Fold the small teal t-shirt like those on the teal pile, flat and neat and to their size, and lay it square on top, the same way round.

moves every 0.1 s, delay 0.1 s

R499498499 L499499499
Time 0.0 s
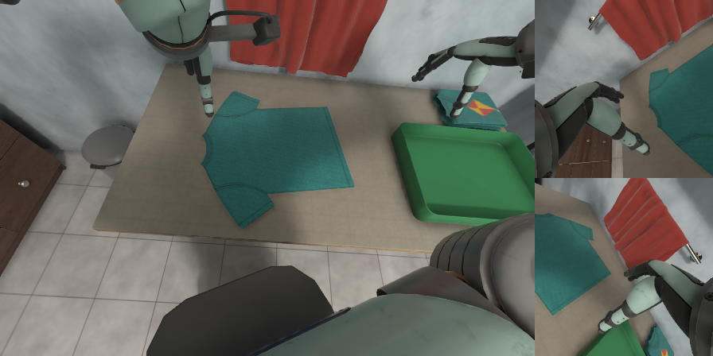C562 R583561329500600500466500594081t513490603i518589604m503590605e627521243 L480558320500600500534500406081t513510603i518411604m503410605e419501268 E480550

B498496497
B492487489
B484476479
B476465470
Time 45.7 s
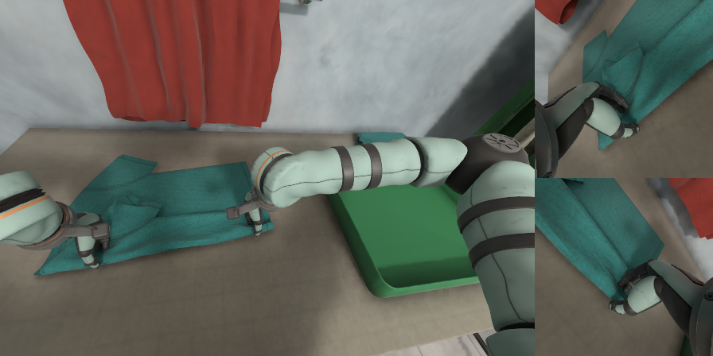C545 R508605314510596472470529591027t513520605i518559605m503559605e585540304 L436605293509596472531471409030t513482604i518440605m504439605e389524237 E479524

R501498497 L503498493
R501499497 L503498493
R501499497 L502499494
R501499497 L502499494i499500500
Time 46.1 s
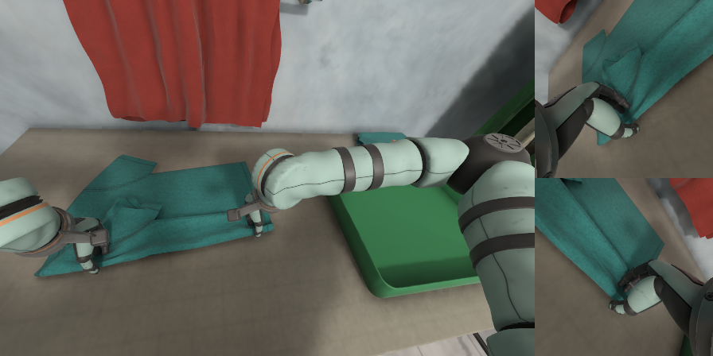C545 R508605313510596472470529591027t513520605i518559605m503559605e585540304 L437605291509596472531471409030t513482604i518440605m504439605e389524236 E479524

R501498497 L502499493
R501498496i499500501 L502499493
L503499493
R500499497 L502499494
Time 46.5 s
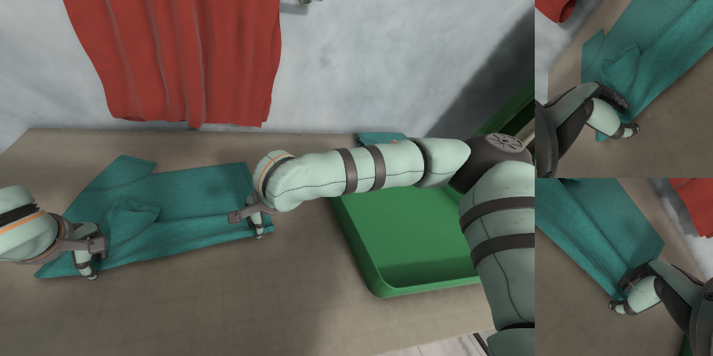C545 R508604312510596472470529591027t513520605i518560606m503559605e585540304 L438605288509596472531471409030t513482604i518440605m504439605e388524236 E479524

L501499496
hold
Ri500500499
hold
Ri501500499
R501498499
R501497499 L501498499
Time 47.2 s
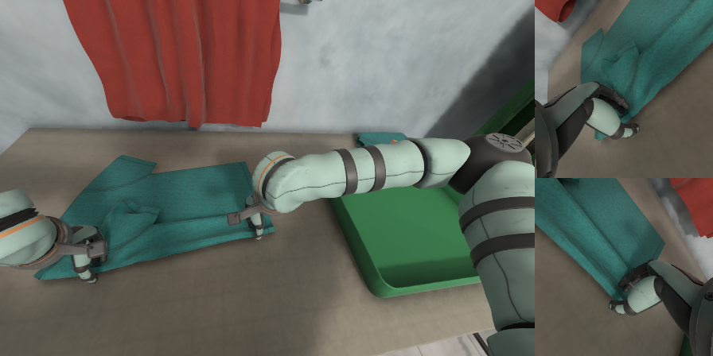C545 R508605312510596472470529591027t513520605i518559605m503559605e585540304 L438605288509596472531471409030t513482604i518440605m504439605e388524235 E479524

R500494499 L501496499
R500491499 L500495499499500499500
R500490500500499501500 L500494499
R500490500 L500493499
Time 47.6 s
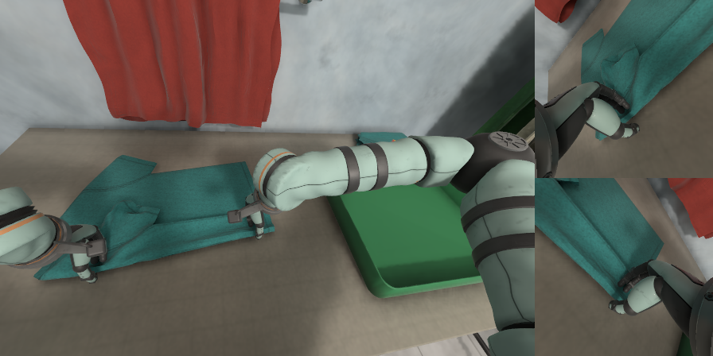C545 R508602312510596472470529591027t513520605i518559605m503559605e586538304 L438603288510595471531470410030t513482604i518440605m504439605e388523235 E479524

R500490500 L500492499
R500489503 L500492500
R499489508501500500500 L500492500
R497488517503500501500 L500491500
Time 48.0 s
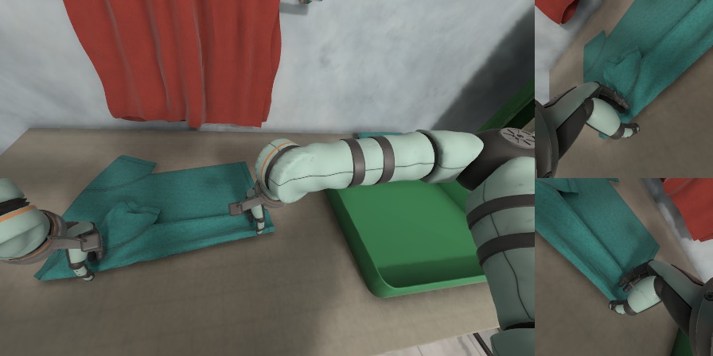C545 R508598314509596472469529590027t513520605i518559605m503559605e586537304 L438601288510595471531470410030t513482604i518440605m504439605e388522234 E479524

R494488527505500502500 L500491500
R492488536506500502500 L500491501
R492489541507500502500 L499490501501500500500
R491491542508500503500 L499490501
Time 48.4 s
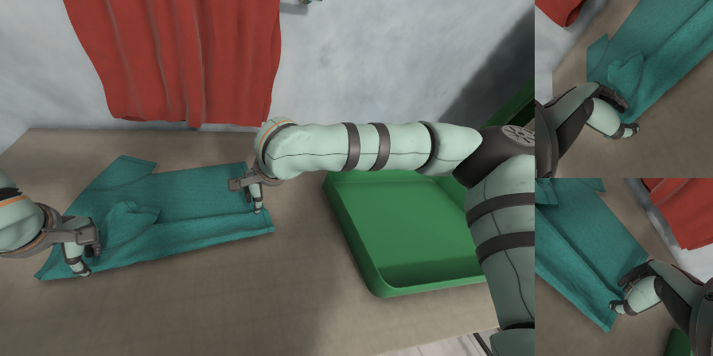C545 R505594327507598479468522592027t513520605i518559605m503559605e584537305 L438597288510595472531470410030t513482604i518440605m504439605e388520233 E479524

R491494541508500503500e489504504 L499490502502500501500
R492497538507500502500e486506505 L499490503
R493499534507500502500 L500490502502500501500
R493503530506500502500 L500491502
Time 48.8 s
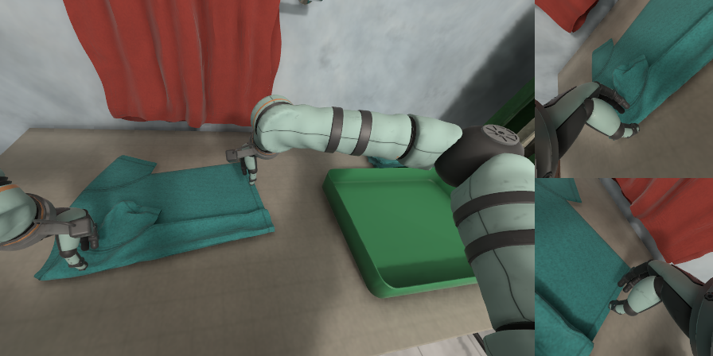C545 R501592345504599489468512594027t513520605i518559605m503559605e579539306 L437593290509596474531472409030t513482604i518440605m504439605e388519232 E479524

R493505527505500502500 L499490503502500500500
R493508525504500501500 L499491503502500501500
R493509523504500501500 L499492503502500501500
R494510522504500501500 L499492503502500501500
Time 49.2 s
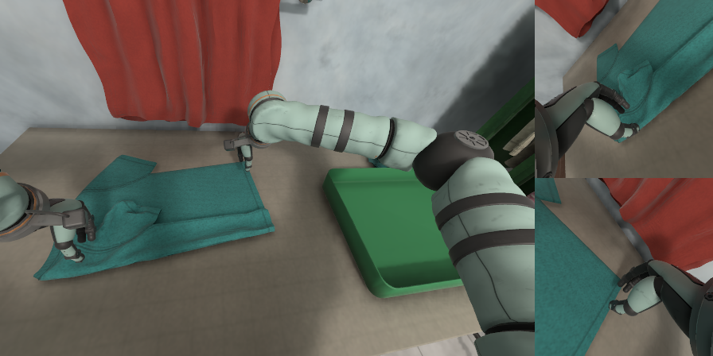C545 R499594356502600494467506594027t513520605i518559605m503559605e575542307 L437590291508597476531475408030t513482604i518440605m504439605e388518231 E479524

R495510519503500501500 L500492503503500501500
R495509516503500501500 L500493503
R496509514503500501500 L499494502502500500500
R498507510 L500495501
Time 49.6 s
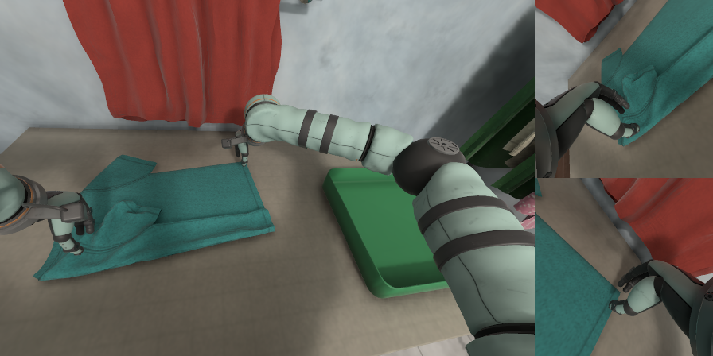C545 R496599366501600498467502594027t513520605i518559605m503559605e570547308 L437588293507598479531478408030t513482604i518440605m504439605e388517231 E479524

hold
hold
hold
hold
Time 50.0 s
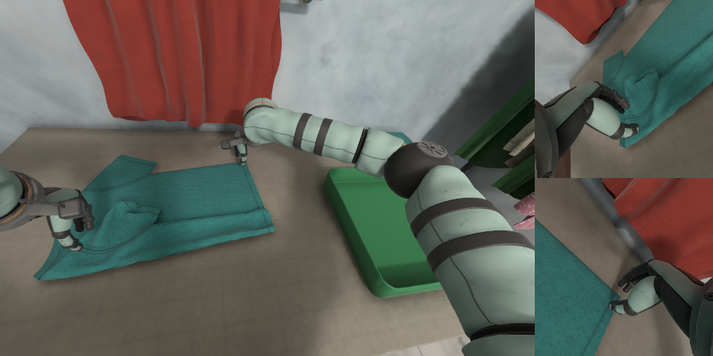C545 R495601368500600500467500595027t513520605i518559605m503559605e568549309 L436587294507598481531479407030t513482604i518440605m504439605e388516230 E479524

L502500498499498498500
L507501498498495493500e501502503
L512501497497491488500e501502503
L517500496496487484500e500504503
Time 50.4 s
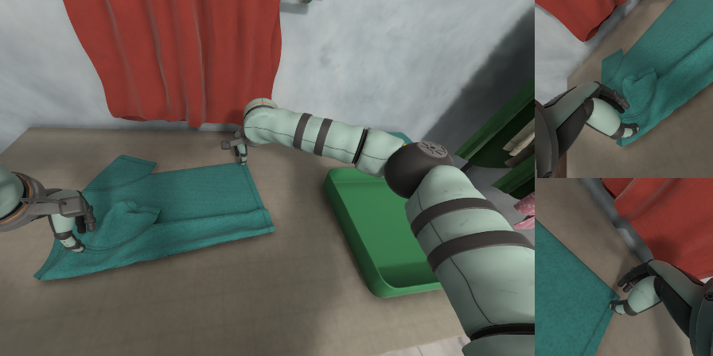C545 R495601368500600500467500595027t513520605i518559605m503559605e568549309 L438587293512597479534476409030t513482604i518440605m504439605e388516231 E479524

L522499496494483479500e500504503
L526497498491479474500e499508504
L529493500489474470500e499509504
L531489503487470467500e498508503
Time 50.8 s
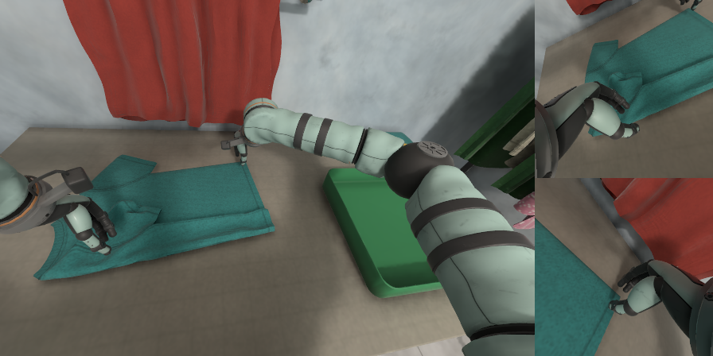C545 R495601368500600500467500595027t513520605i518559605m503559605e568549309 L448587292547586478545456422030t513482604i518440605m504439605e388518231 E479524

L532483508484465463500e498510502
L530476513480461460500e497511504
L525472519476458458500e498511504
L518468527473455456500e498513504
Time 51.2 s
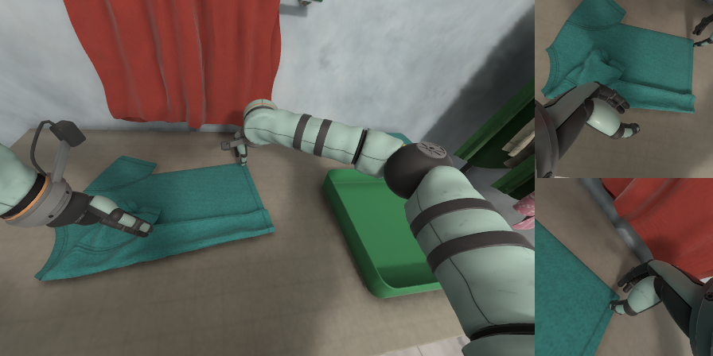C545 R495602369500600500467500595027t513520605i518559605m503559605e568549309 L465577298593536504536412470030t513482604i518440605m504439605e387522232 E479524

L509466534470453454500e496514502
L498466540467452451500e497514503
L487467546465451449500e499513505
L476470551464451447500e500514507
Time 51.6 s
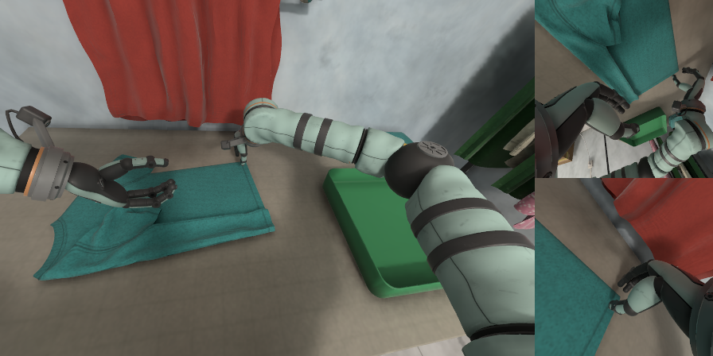C545 R495601368500600500467500595027t513520605i518559605m503559605e568549309 L467563313582493557479404517030t513482604i518440605m504439605e386525233 E479524

L466475554464450444500
L458483553466449443500
L453492548468449443500
L451502539469449444500
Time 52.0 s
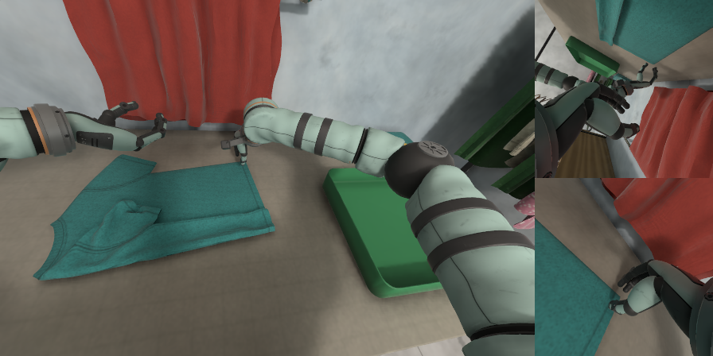C545 R495601368500600500467500595027t513520605i518559605m503559605e568549308 L448553341501504600403477502030t513482604i518440605m504439605e387531237 E479524

L454512528471450445500
L461521517473453449500
L468527506475456453500
R500498499 L476529497477458458500
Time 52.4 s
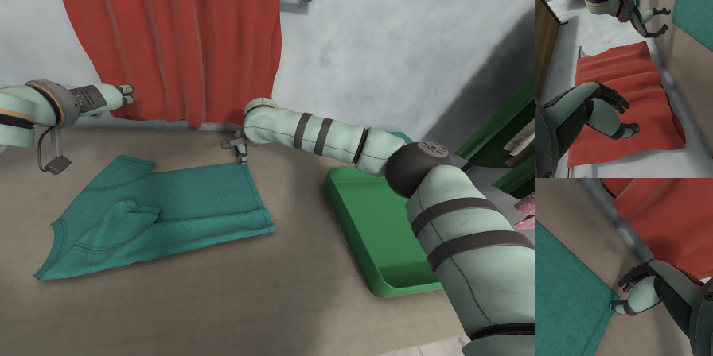C545 R495601368500600500467500595027t513520605i518559605m503559605e568549308 L430561351463556574427531440030t513482604i518440605m504439605e390535242 E479524

L484529490478461464500
L491526486480466470500e510509512
L496523485482471475500e509510511
L500519485484476480500e509509510
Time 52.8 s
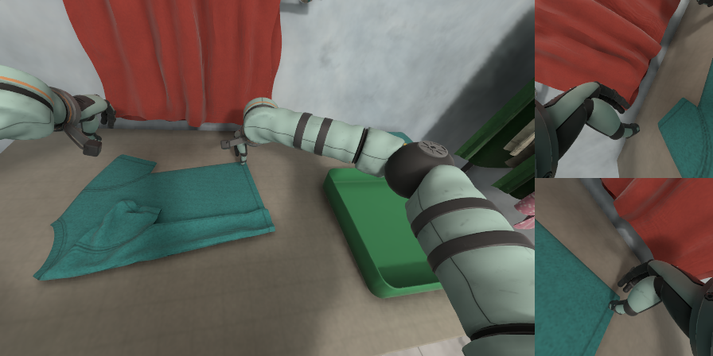C545 R495601368500600500467500595027t513520605i518559605m503559605e568549308 L422577346480595524499525403030t513482604i518440605m504439605e394540247 E479524

L502515486486480484500e508508509
L503509488489485489500e507506507
L502506491493490493500
L502502494496495496500
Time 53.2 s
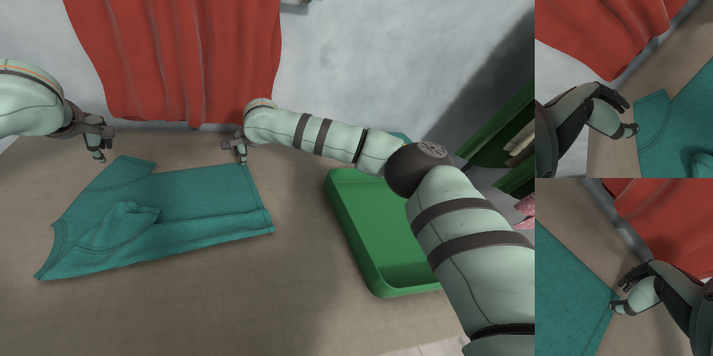C545 R495601368500600500467500595027t513520605i518559605m503559605e568549308 L423584340498600502529503404030t513482604i518440605m504439605e396542249 E479524

hold
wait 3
L500498499
hold
L500498500
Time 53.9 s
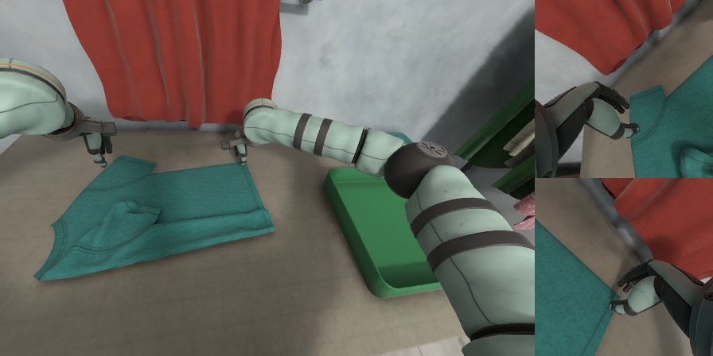C545 R495601368500600500467500595027t513520605i518559605m503559605e568549309 L423584339500600500532500405030t513482604i518440605m504439605e396542250 E479524

hold
hold
hold
L498499502
L496500507500499500500
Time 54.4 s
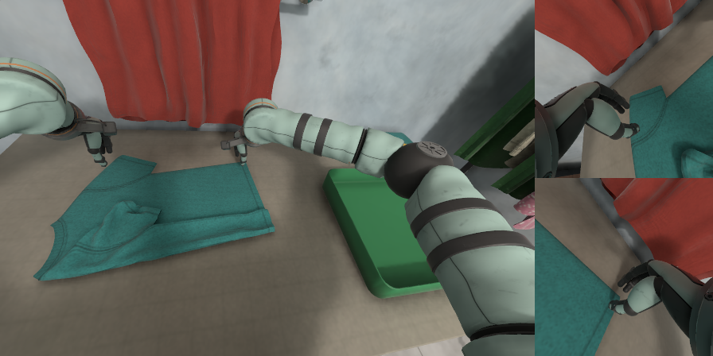C545 R495601368500600500467500595027t513520605i518559605m503559605e568549308 L423584339500600500532500405030t513482604i518440605m504439605e396542250 E479524

L495501511
L494502512
L494504513
L493505514501500500500
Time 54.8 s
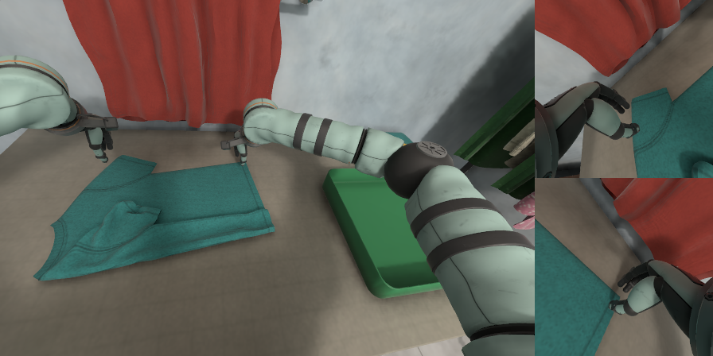C545 R495601368500600500467500595027t513520605i518559605m503559605e568549308 L421586344500600499533499405030t513482604i518440605m504439605e399543252 E479524

L493506514
L494508514
L494509514
L494509513
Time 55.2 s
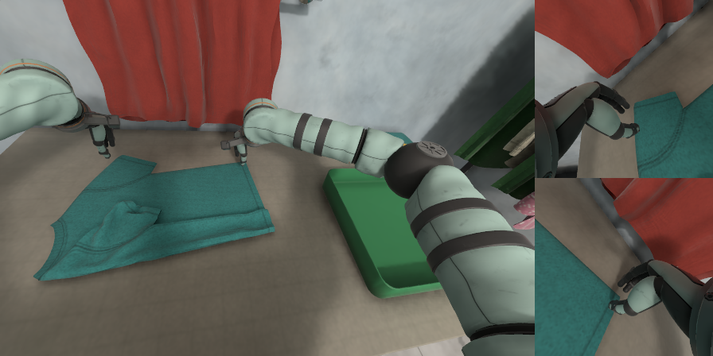C545 R495601368500600500467500595027t513520605i518559605m503559605e568549308 L418589351500600500533500405030t513482604i518440605m504439605e404546257 E479524

L494509512
L494510511
L495511510
L496511508
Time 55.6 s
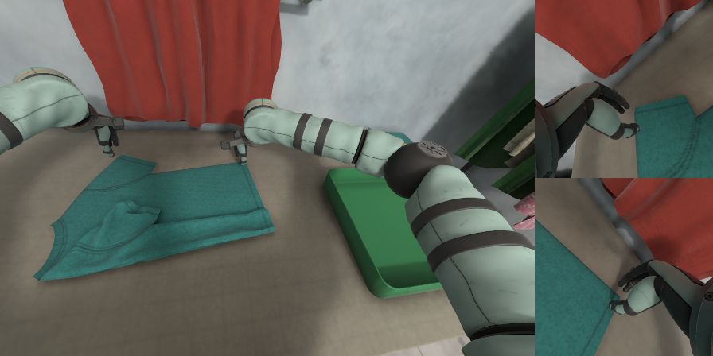C545 R495601368500600500467500595027t513520605i518559605m503559605e568549308 L415595358500600500532500405030t513482604i518440605m504439605e412550262 E479524

L497512506
L498511505
R500501499 L499510504
R500503499 L499508502
